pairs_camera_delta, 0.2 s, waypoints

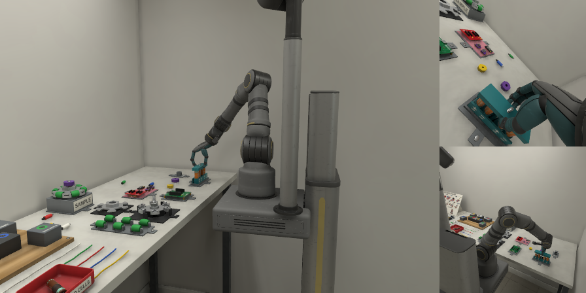R -91 86 1668, 1 99 12, -96 -2 27, 25, tips 13 19 104, 20 56 105, 6 56 105. Base. Camera 436, 0 -99 -16

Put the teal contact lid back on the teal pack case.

position x=+0 y=+0 z=+0 grip=-1 thumb thumb_x=+0 thumb_y=-1 thumb_z=+0 index index_x=+0 index_y=+1 index_z=+0 middle middle_x=+0 middle_y=+1 middle_z=+0 | base forward=+0 left=+0 turn_left=+0.0
